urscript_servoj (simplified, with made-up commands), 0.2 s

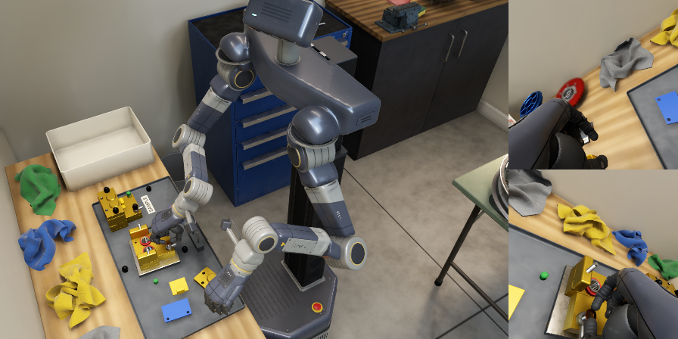R joints 2 38 -71 87 -1 -97 86, 459 23 78, 0 0 -100, 94 -34 0, 5, tips 18 32 107, 18 59 109, 6 45 64, -10 42 58, -22 41 53. L joints 88 39 -72 118 34 -87 15, 425 353 196, 0 0 -100, -98 -17 0, 12, tips 15 -28 124, 15 -66 126, 6 -43 74, -10 -40 66, -22 -39 60. Torso joints 645. Base. Camera 638 915 1272, -34 -62 -71, -88 48 0
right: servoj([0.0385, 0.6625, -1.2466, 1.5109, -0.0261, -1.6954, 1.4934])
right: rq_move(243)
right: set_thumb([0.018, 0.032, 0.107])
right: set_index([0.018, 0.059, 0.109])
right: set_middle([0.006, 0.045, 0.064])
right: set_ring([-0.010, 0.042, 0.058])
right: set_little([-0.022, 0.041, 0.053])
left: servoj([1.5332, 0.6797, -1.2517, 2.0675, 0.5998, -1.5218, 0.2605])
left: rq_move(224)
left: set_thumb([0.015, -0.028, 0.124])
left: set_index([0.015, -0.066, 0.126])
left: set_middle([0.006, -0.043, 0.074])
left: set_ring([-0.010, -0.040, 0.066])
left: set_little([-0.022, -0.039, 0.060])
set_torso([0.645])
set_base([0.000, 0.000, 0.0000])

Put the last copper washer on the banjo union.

right: servoj([0.0356, 0.6573, -1.2582, 1.4942, -0.0448, -1.6881, 1.4989])
right: rq_move(255)
right: set_thumb([0.018, 0.037, 0.105])
right: set_index([0.019, 0.054, 0.106])
right: set_ring([-0.011, 0.042, 0.058])
right: set_little([-0.021, 0.040, 0.053])
left: rq_move(225)
left: set_thumb([0.015, -0.027, 0.124])
left: set_index([0.015, -0.065, 0.126])
left: set_ring([-0.010, -0.040, 0.067])
left: set_little([-0.021, -0.040, 0.060])
